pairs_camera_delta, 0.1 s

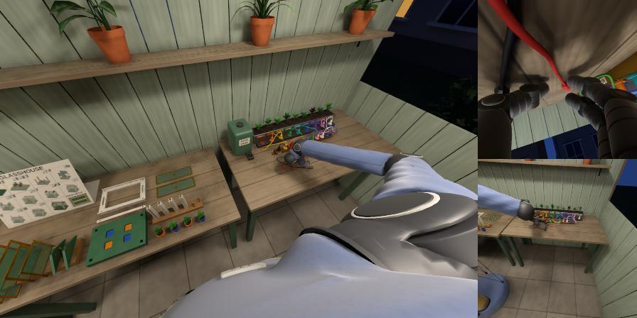R 487 -2 1155, 66 1 75, -36 -87 33, 25, tips 0 -24 176, 15 23 178, -15 23 178. Base. Camera 1734, 0 -66 -75

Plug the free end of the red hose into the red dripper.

position x=+2 y=-9 z=-9 rotation rx=-0.1 ry=-0.1 rz=+0.1 grip=+8 thumb thumb_x=+0 thumb_y=-9 thumb_z=+2 index index_x=+0 index_y=+1 index_z=+0 middle middle_x=+0 middle_y=-1 middle_z=+0 | base forward=+0 left=+0 turn_left=+0.0
